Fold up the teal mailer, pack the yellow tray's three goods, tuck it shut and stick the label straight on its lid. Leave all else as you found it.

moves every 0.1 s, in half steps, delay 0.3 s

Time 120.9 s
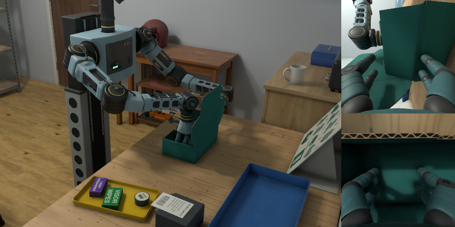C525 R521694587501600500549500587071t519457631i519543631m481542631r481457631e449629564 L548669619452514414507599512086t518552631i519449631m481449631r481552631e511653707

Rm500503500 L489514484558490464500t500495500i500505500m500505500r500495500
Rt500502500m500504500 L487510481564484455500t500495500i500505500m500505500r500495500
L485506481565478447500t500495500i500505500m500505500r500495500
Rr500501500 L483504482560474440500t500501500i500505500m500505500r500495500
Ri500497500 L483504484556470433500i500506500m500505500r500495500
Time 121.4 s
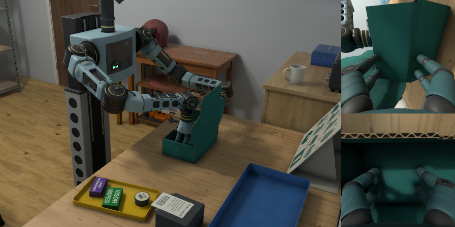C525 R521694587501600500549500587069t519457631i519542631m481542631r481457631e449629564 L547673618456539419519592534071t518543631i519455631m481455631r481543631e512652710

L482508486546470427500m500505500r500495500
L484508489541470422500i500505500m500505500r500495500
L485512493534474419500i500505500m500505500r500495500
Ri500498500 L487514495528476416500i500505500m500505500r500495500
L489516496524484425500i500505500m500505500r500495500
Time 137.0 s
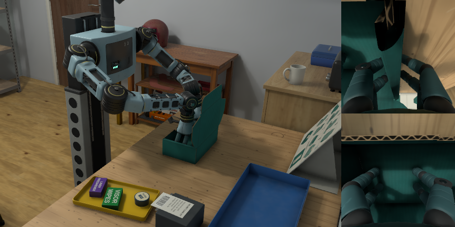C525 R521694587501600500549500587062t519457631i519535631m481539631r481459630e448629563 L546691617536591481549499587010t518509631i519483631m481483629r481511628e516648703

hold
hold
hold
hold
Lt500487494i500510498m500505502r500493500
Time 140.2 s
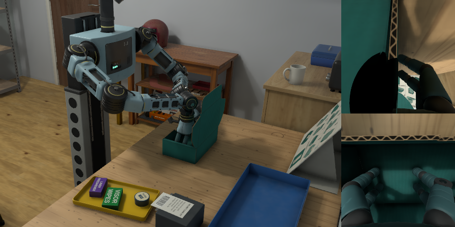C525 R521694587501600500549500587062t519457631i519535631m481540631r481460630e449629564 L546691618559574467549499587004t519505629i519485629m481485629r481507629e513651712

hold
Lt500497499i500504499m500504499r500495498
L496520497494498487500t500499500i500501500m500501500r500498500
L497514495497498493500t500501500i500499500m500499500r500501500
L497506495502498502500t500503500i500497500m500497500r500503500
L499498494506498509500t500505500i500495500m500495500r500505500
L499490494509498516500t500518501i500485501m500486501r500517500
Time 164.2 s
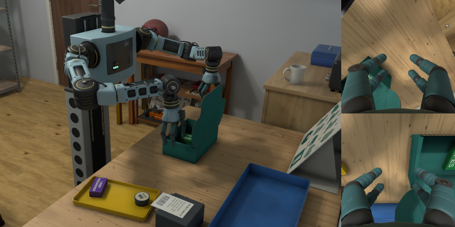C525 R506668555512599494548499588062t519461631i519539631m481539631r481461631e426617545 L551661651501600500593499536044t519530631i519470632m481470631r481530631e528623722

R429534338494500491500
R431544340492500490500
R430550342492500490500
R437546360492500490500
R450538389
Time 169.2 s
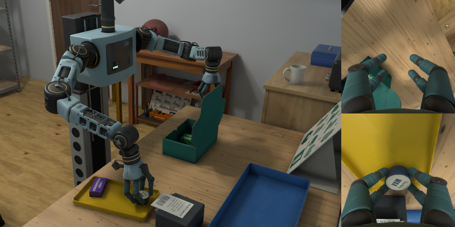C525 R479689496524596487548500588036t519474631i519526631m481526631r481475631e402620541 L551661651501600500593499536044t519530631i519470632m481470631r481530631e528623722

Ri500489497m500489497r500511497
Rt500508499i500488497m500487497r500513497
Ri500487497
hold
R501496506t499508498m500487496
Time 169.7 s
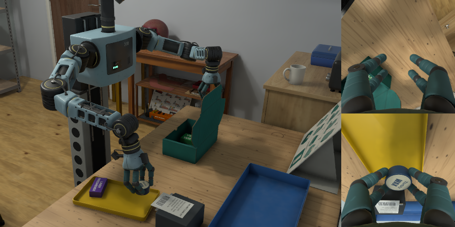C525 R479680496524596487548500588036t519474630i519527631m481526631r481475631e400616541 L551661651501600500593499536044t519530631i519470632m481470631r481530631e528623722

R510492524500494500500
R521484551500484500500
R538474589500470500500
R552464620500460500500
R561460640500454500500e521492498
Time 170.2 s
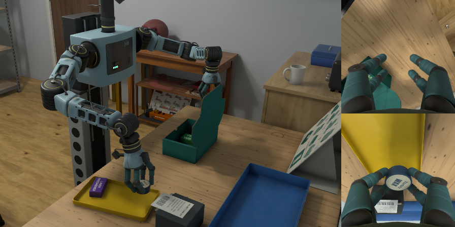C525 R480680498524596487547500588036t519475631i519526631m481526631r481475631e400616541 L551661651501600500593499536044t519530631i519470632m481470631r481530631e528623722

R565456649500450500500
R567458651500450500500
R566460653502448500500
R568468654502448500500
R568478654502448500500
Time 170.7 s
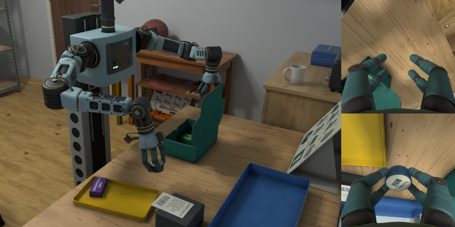C525 R492673523527596494519501598036t519475631i519526631m481526631r481475631e401615540 L551661651501600500593499536044t519530631i519470632m481470631r481530631e528623722

R568488654502450500500t500507498i500489497m500489497r500511497
R568494654500450498500t500506499i500491498m500490498r500510498e591510524
R566496653500448498500t500505499m500491498r500509498
R565500651500450498500t500506499m500490498r500510498
R559514638502454500500t500507498i500489498m500489498r500511497
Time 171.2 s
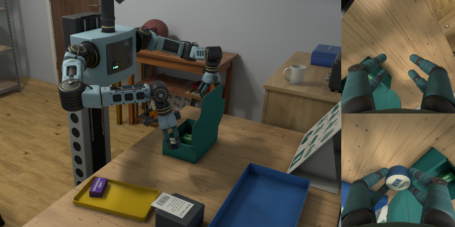C525 R508668554526596505483500598036t519474631i519527631m481526631r481475631e415617542 L551661651501600500593499536044t519530631i519470632m481470631r481530631e528623722

R549538615502462500500t500508498i500488497m500487497r500513497
R532574577502474498500i500487497r500514496
R514606541500486498500
R503610515
R498596502
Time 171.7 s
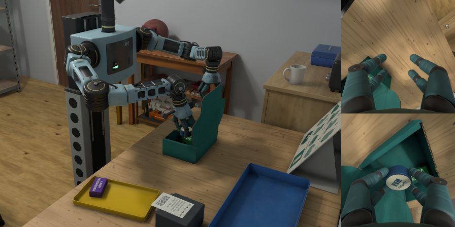C525 R521671583523596513452500587036t519475631i519527631m481526631r481475631e434620549 L551661652501600500593499536044t519530631i519470632m481470631r481530631e528623722

R496568497e500520508
R496542497
R498520500
Rt499507498i500489497m500489497r500511497
Rt499505499i500491498m500491498r500509498
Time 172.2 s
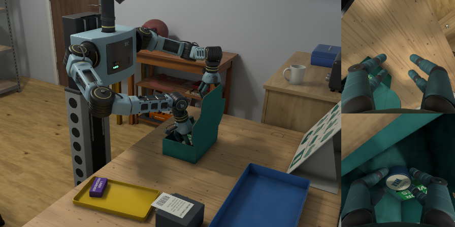C525 R522691586523596514448500585036t519475631i519527631m481526631r481475631e437628554 L551661651501600500593499536044t519530631i519470632m481470631r481530631e528623722

hold
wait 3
R496498497
hold
hold
hold
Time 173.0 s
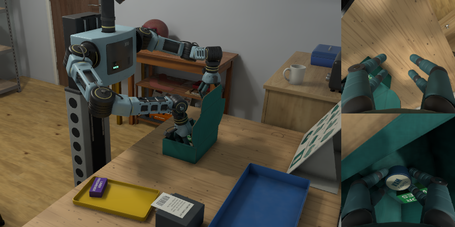C525 R522692586523596514448500586036t518474631i519527631m481526631r481475631e437628554 L551661652501600500593499536044t519530631i519470632m481470631r481530631e528623722

hold
Rt500503499i500496499m500495499r500505499
Rt500499500i500499500m500499500r500499500
Rt500498500i500502500m500502500r500498500
Rt500496500i500504500m500504500r500496500
Rt500494500i500507500m500506500r500493500
Rt500494500m500506500
Rt500497500i500503500m500503500r500496500
hold
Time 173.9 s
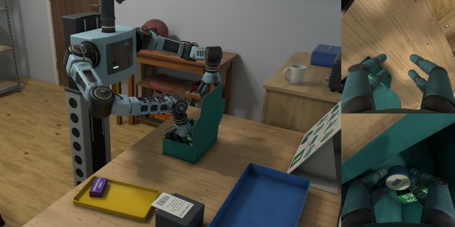C525 R522692585523596514448500586041t519472631i519529631m481528631r481472631e437628554 L551661652501600500593499536044t519530631i519470632m481470631r481530631e528623722

hold
R498498500
R498484500
R498458500
R496422499
R494386497500502500500
R479378482500514502500
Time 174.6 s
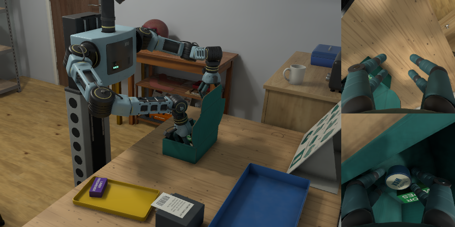C525 R522692585523596514448500586051t519467631i519533631m481533631r481467631e437628554 L551661652501600500593499536044t519530631i519470632m481470631r481530631e528623722

R455396459501534506500
R428430431500556510500
R404464408501576515500
R390486393501588516500
R383496388503592519500e397478464
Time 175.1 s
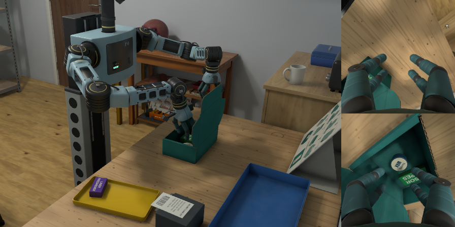C525 R519672583524596512455500589051t519467631i519533631m481533631r481467631e434621549 L551661652501600500593499536044t519530631i519470632m481470631r481530631e528623722

R381500386501594518500
R379500385501594518500
R379502385500594520500
R379506385500596520500
R381514386501596518500
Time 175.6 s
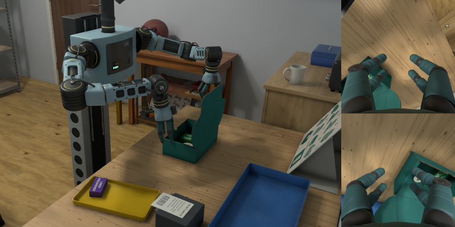C525 R498668562518598501512497599051t519467631i519533631m481533631r481467631e414616541 L551661651501600500593499536044t519530631i519470632m481470631r481530631e528624722

R382524384501596518500
R382532384501594518500
R382536384501594518500
R381538386499594518500
R383538386499592518500
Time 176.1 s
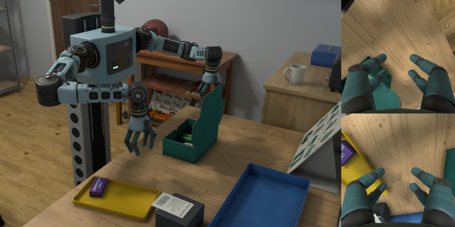C525 R473670538504600495572501569051t519467631i519533631m481533631r481467631e394612541 L551661651501600500593499536044t519530631i519470632m481470631r481530631e528624722

R395534398499582516500
R416528419499566514500
R443518446498546510500
R468508474
hold
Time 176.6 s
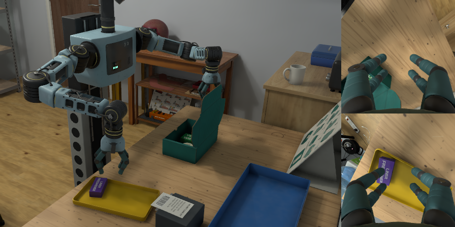C525 R448678515489599499599511510051t519467631i519533631m481533631r481467631e384610542 L551661651501600500593499536044t519530631i519470632m481470631r481530631e528624722

R496498499
hold
R500498502500500500500
R499502504t500496500i500503500m500504500r500496500
R501512515
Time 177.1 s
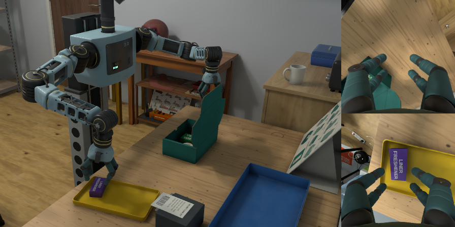C525 R441680508484599501598516490051t519467631i519533631m481533631r481467631e383610543 L551661651501600500593499536044t519530631i519470632m481470631r481530631e528624722

R503526525500498500500t500497500i500503500
R504540523
R503550517
R500552508
R499546504e515508497
R498530502
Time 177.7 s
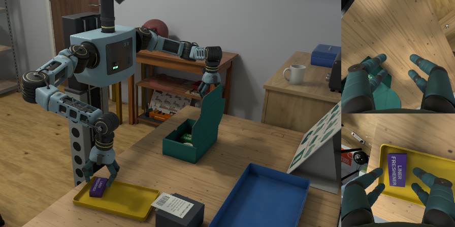C525 R441685511484599502598516491057t519463631i519536631m481537631r481463631e383611543 L551661651501600500593499536044t519530631i519470632m481470631r481530631e528624722

hold
hold
R500498502
hold
hold
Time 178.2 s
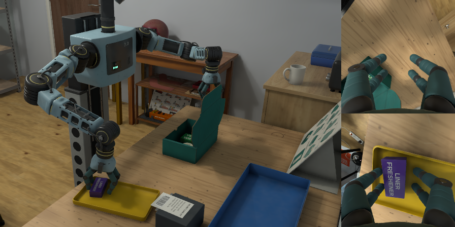C525 R441692511484599502598516491057t519463631i519536631m481537631r481463631e385612542 L551661651501600500593499536044t519530631i519470632m481470631r481530631e528623722

hold
hold
R501498504
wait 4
Rt500505500i500495500m500495500r500505500
hold
Rt500505500i500495500m500495500r500505500
Rt500505500i500495500m500495500r500505500
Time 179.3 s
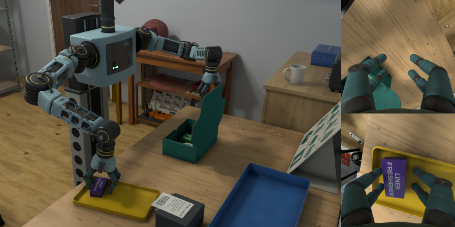C525 R442692511484599502598516491057t519463631i519536631m481537631r481463631e385612542 L551661651501600500593499536044t519530631i519470632m481470631r481530631e528624722

Rt500505500i500495500m500495500r500505500
Rt500505500i500495500m500495500r500505500
Rt500505500i500495500m500495500r500505500
Rt500501500i500499500m500499500r500501500
Rt500503499i500494499m500494499r500506499
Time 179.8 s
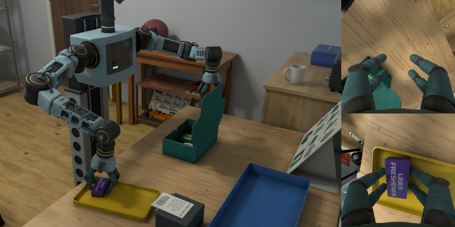C525 R442692511484599502598516491043t519470631i519530631m481530631r481470631e385612542 L551661651501600500593499536044t519530631i519470632m481470631r481530631e528624722

Rt500506498i500489497m500489497r500511497
Rt500509498i500485496m500486496r500514496
hold
R498486502
R498464502
R500442502r500512497
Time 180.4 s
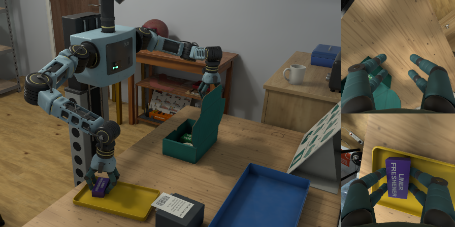C525 R442692511484599502598516491039t519473630i519528631m481527631r481473631e385612542 L551661651501600500593499536044t519530631i519470632m481470631r481530631e528624722

R500430502
R499438504
hold
R500482502
hold
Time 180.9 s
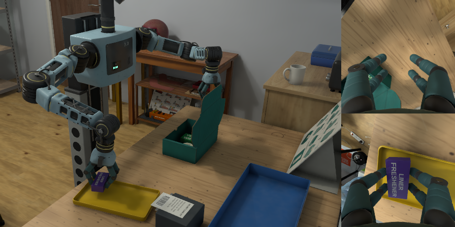C525 R442685511485599501598515491038t519473630i519528631m481527631r481473631e383610543 L551661651501600500593499536044t519530631i519470632m481470631r481530631e528623722

hold
R498498502
R501496506500498500500
R516492521500492500500
R538484544500484500500
R569474576500474500500
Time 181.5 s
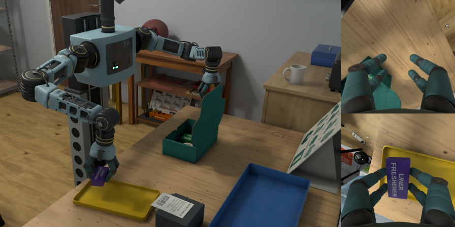C525 R442680511484599502598516491038t519473630i519528631m481527631r481473631e382609543 L551661651501600500593499536044t519530631i519470632m481470631r481530631e528624722

R594464604500466500500
R609458621500460500500
R614456628500456500500
R614458630500456500500e607516494
R614462630500456498500
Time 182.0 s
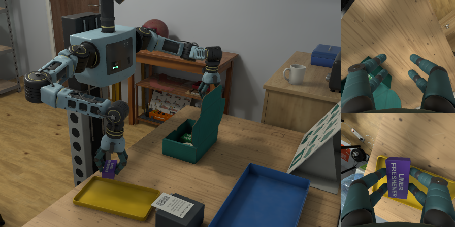C525 R451677521484599500599516503038t519473630i519528631m481527631r481473631e387611542 L551661651501600500593499536044t519530631i519470632m481470631r481530631e528624722

R616472628500454498500
R616482630502454500500
R618490630502454500500
R617496632502456500500
R617498632500454498500
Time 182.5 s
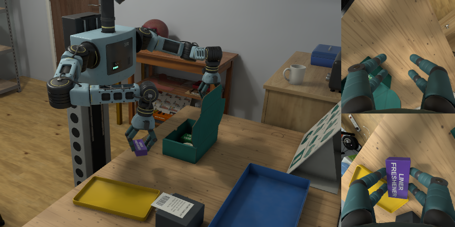C525 R476669547485599494593516534038t519473630i519528631m481527631r481473631e408615540 L551661651501600500593499536044t519530631i519470632m481470631r481530631e528624722

R615498632500454498500e634500577
R615498632501454496500e629496590
R616498630501454496500e623488603
R616500628500454498500
R611508623500456498500
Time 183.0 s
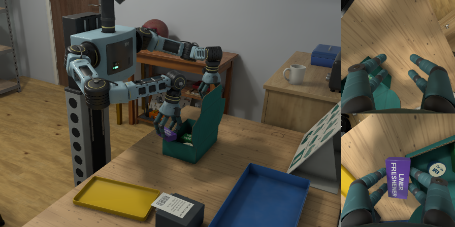C525 R502668574487599490576517563038t519473630i519528631m481527631r481473631e438618551 L551661651501600500593499536044t519530631i519470632m481470631r481530631e528624722

R591538601501464496500
R563568573501474496500
R535588539
R513590515
R502572500
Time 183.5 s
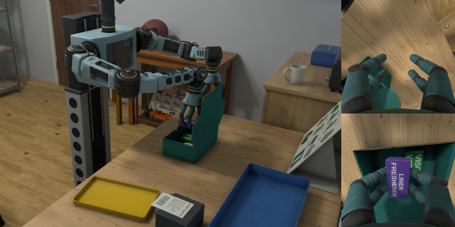C525 R526669599490599487553517583038t519473630i519528631m481527631r481473631e462616574 L551661652501600500593499536044t519530631i519470632m481470631r481530631e528623722

R498548498
R498524498
hold
hold
hold
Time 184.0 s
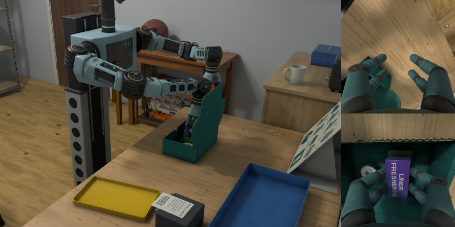C525 R531685604492599486548516586038t519473630i519528631m481527631r481473631e464622583 L551661652501600500593499536044t519530631i519470632m481470631r481530631e528623722

hold
hold
R496498499
R494498497
hold
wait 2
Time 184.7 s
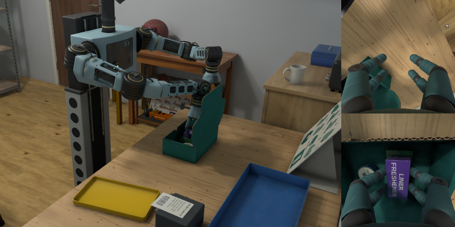C525 R531687604492599486548516586038t519473630i519528631m481527631r481473631e464623583 L551661652501600500593499536044t519530631i519470632m481470631r481530631e528623722

hold
Rt500504500i500493499m500493499r500506499
Rt500499500i500499500m500499500r500499500
Rt500498500i500502500m500502500r500498500
Rt500496500i500504500m500504500r500496500
Rt500495500i500506500m500506500r500495500
Rt500495500
Rt500497500i500503500
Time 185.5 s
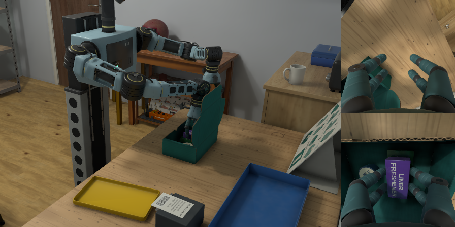C525 R531686604492599486548516586042t519471631i519529631m481529631r481470631e464623583 L551661652501600500593499536044t519530631i519470632m481470631r481530631e528623722

Ri500501500
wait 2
R496484499
R496462497
R490436488502496500500
R479414472504492499500e487462449
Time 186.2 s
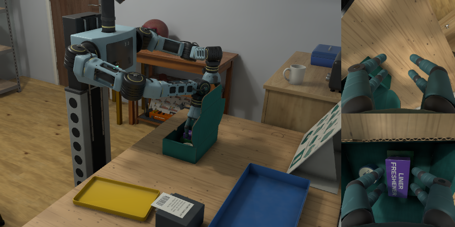C525 R531686604492599486548516586052t519466631i519534631m481534631r481466631e464623583 L551661652501600500593499536044t519530631i519470632m481470631r481530631e528623722

R460412441507484497500
R436426406511474496500
R419444381515464497500
R409456367517460495500
R414464376517462497500
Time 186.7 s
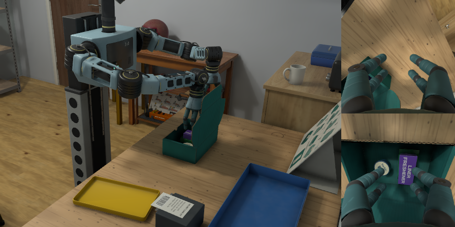C525 R527672598495599488543513589052t519466631i519534631m481534631r481466631e461618575 L551661652501600500593499536044t519530631i519470632m481470631r481530631e528623722

R427472394515468497500
R449480427511478498500
R471488460
hold
R494498497500498502500
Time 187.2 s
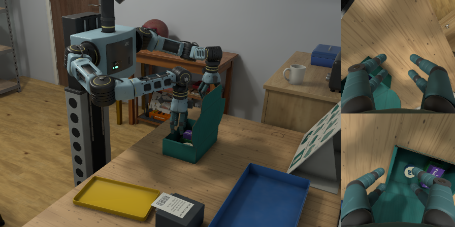C525 R511664575500600499519501598052t519466631i519534631m481534631r481466631e440616552 L551661651501600500593499536044t519530631i519470632m481470631r481530631e528623722

hold
hold
R498498500e504492501
R498490500e504484501 L498490500e501492496
R498474500e502470500 L498474500e501476496
